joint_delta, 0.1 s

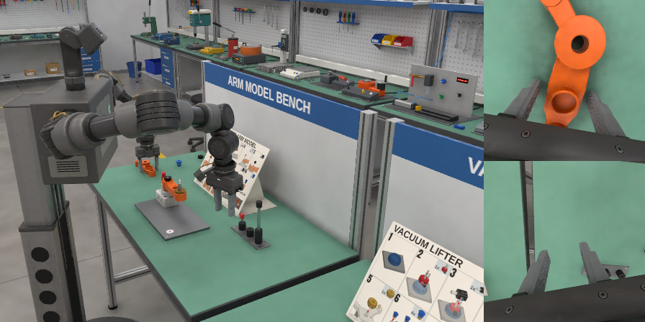R joints 115 36 -121 103 -71 16 109, 529 -299 249, 0 0 -100, -70 71 0, 44. L joints 89 104 -132 104 -49 -9 18, 176 636 13, 0 0 -100, 93 36 0, 68. Torso joints 790. Base. Camera 501 -1604 907, 6 93 -36, 100 -6 0

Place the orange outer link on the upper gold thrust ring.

R500500500499500500500500 L500499500495500508498460 B500500500
